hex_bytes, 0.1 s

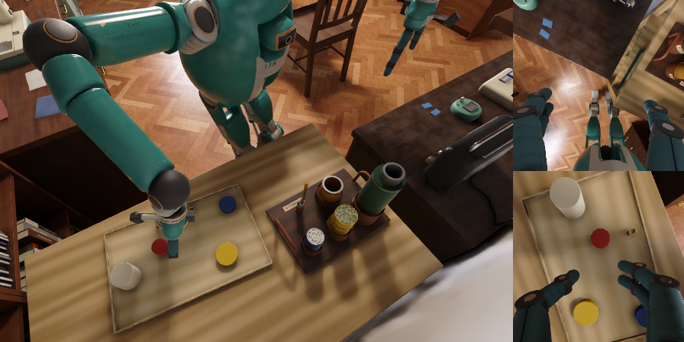R -225 635 212, -25 97 -4, -15 0 99, 55, tips 0 -36 145, 12 36 147, -12 36 146. L 375 450 647, 0 100 0, -61 -1 -79, 126, tips 0 75 145, 12 -74 147, -12 -74 147. Base. Camera 742, -3 84 53, 100 3 0

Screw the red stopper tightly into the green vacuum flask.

86F7F68577C8751952901800800800800800800800800800800800800800800800000800800800800800800800800800800800800
